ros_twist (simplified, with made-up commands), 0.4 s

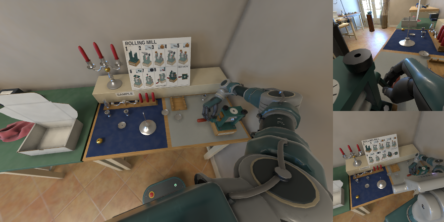R 377 -393 72, -62 20 -76, 22 97 8, 4, tips 14 36 124, 23 55 125, 6 55 125, -10 43 56, -22 42 51. Camera 122 -29 666, 55 -18 -82, -31 -95 0

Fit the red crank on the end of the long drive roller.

twist: {linear: {x: -0.001, y: -0.008, z: 0.000}, angular: {x: 0.00, y: 0.00, z: 0.00}}
gripper: {position: 0.000}
thumb: {thumb_x: 0.004, thumb_y: 0.000, thumb_z: 0.002}
index: {index_x: 0.000, index_y: 0.000, index_z: 0.000}
middle: {middle_x: 0.000, middle_y: -0.003, middle_z: -0.003}
ring: {ring_x: 0.000, ring_y: 0.000, ring_z: 0.000}
little: {little_x: 0.000, little_y: 0.000, little_z: 0.000}
